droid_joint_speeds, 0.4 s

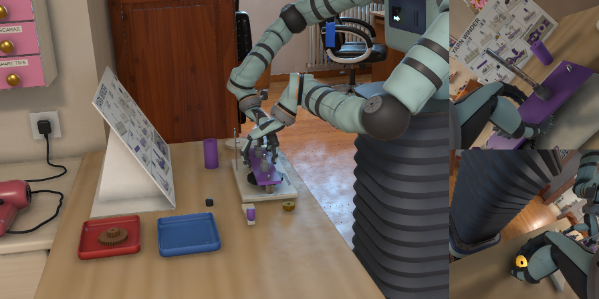R joints 50 57 -77 86 131 -62 -76, 383 -218 14, 0 0 -100, -36 93 0, 18, tips 13 22 104, 20 52 105, 5 54 105. L joints 43 17 -65 95 38 -100 105, 434 -15 52, 0 1 -100, -100 4 0, 48, tips 13 -10 105, 20 -70 105, 5 -71 105. Torso joints 311. Base. Camera 667 1201 529, -11 -94 -34, -99 14 -6

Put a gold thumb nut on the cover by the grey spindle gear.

[0.00, 0.00, 0.00, -0.01, 0.00, 0.00, 0.00, 0.96, 0.000, 0.000, 0.000, 0.000, 0.000, 0.000, 0.000, 0.000, 0.000, 0.00, -0.01, -0.01, -0.03, -0.02, 0.03, -0.01, 0.59, 0.000, 0.000, 0.000, 0.000, 0.000, 0.000, 0.000, 0.000, 0.000, 0.000, 0.000, 0.000, 0.000]
